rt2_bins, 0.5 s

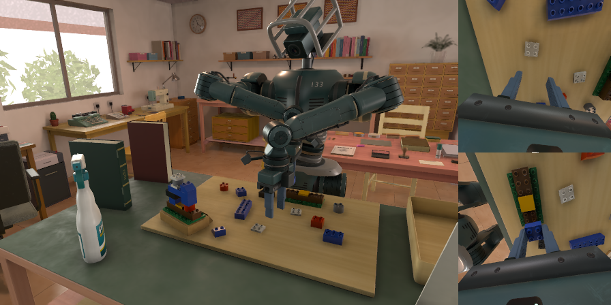R 320 30 97, 0 -2 -100, 100 5 0, 30. L 534 51 86, -1 0 -100, -98 20 1, 50. Base. Camera 1236 281 474, -85 -44 -29, -46 89 -3

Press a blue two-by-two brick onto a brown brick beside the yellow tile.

0 121 186 117 130 128 120 255 128 128 126 128 128 127 139 128 128 128
